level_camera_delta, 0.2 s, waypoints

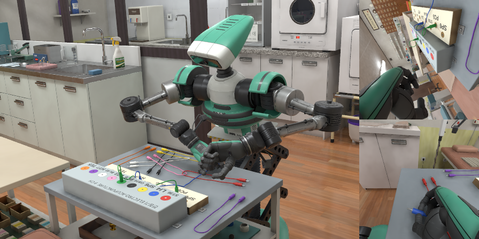R 125 660 1545, 47 85 24, 46 0 -89, 0, tips 18 36 106, 19 56 107, 7 43 65, -10 40 58, -21 40 53. L 52 501 1109, -59 42 -68, 75 0 -66, 12, tips 17 -28 107, 17 -66 108, 6 -43 74, -10 -40 66, -22 -40 59. Base. Camera 676, -1 28 96, 100 5 0

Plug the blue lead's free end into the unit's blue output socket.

R500487500500500500500t501507497i501494497m500500499r499500499l500501499 L500500500500500500501t500500500i500500500m500500499r500500499l500500500 B500500500
